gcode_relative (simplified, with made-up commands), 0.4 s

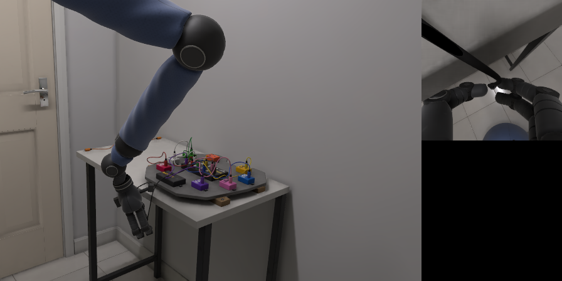R 503 -454 697, 32 -24 -91, -79 -59 -13, 14, tips 0 -19 158, 15 17 160, -15 18 160. Base. Camera -452 -1096 1335, 88 39 -27, 42 -91 6

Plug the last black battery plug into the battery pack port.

G91 G1 X0.0 Y0.0 Z0.0 A0.0 B0.0 C0.0 S1.0
M100 (thumb) 0.0 7.3 0.0
M100 (index) 0.0 -7.8 -0.5
M100 (middle) 0.0 -8.4 -0.6
